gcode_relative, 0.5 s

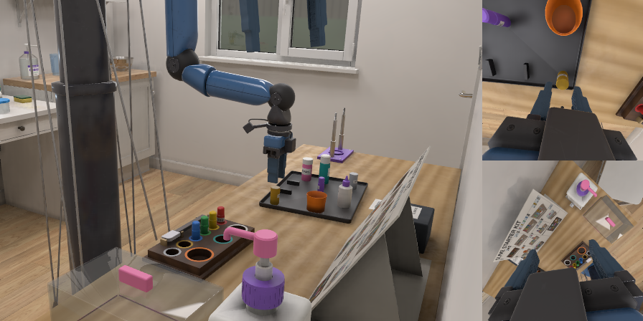R 731 -84 483, 15 3 -99, -36 -93 -8, 94. L 369 320 88, 0 0 -100, 34 -94 0, 38. Base. Camera 1193 -606 517, -69 66 -30, 68 73 4

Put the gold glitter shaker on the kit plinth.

T2 G91 G1 X0.2 Y-0.1 Z-35.4
